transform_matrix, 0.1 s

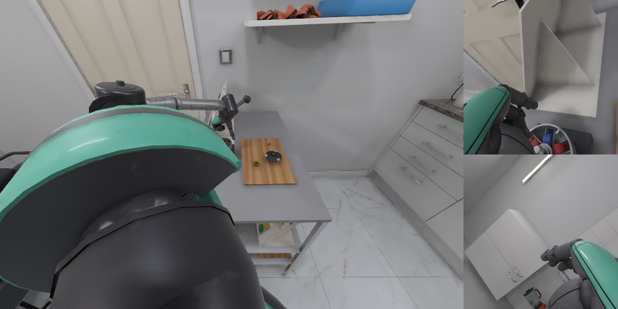R 511 -246 642, 82 57 4, 51 -76 40, 96, tips 15 -12 123, 21 106 124, 4 106 125, -13 107 122, -28 104 102. L 318 690 144, 17 4 -98, 20 -98 0, 70, tips 15 11 123, 15 -104 124, 6 -44 73, -10 -40 66, -22 -39 59. Base. Head 63 40. Camera 54 76 566, 33 69 -65, 89 -45 -3
right matrix: -0.257 0.510 0.821 0.511 0.311 -0.761 0.570 -0.246 0.915 0.401 0.037 0.642; gripper: 0.096; thumb: 0.015 -0.012 0.123; index: 0.021 0.106 0.124; middle: 0.004 0.106 0.125; ring: -0.013 0.107 0.122; little: -0.028 0.104 0.102
left matrix: 0.965 0.196 0.172 0.318 0.193 -0.981 0.039 0.690 0.176 -0.004 -0.984 0.144; gripper: 0.070; thumb: 0.015 0.011 0.123; index: 0.015 -0.104 0.124; middle: 0.006 -0.044 0.073; ring: -0.010 -0.040 0.066; little: -0.022 -0.039 0.059
base: 0.000 0.000 0.000
head: 1.103 0.690

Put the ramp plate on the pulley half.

left matrix: 0.965 0.196 0.172 0.319 0.192 -0.981 0.039 0.689 0.176 -0.004 -0.984 0.144; gripper: 0.071; thumb: 0.015 0.011 0.124; index: 0.015 -0.103 0.124; middle: 0.006 -0.043 0.074; little: -0.021 -0.039 0.059
